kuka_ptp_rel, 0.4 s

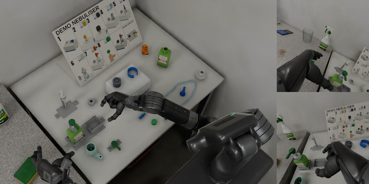R joints 20 12 -31 117 12 -71 74, 475 -2 153, 20 69 -70, 95 -30 -2, 40, tips 15 9 124, 15 84 126, 6 43 74, -10 40 66, -22 39 60. L joints 0 30 11 136 31 -72 76, 439 262 232, 53 -63 -57, -77 -64 0, 96, tips 15 12 123, 21 -106 124, 4 -106 125, -13 -107 122, -28 -104 102. Torso joints 397. Base. Camera -25 366 1322, 35 -39 -85, -69 -73 5

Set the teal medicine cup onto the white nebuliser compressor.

R: PTP_REL {A1 -1.23, A2 0.86, A3 -9.02, A4 -6.19, A5 5.36, A6 14.77, A7 -2.13}
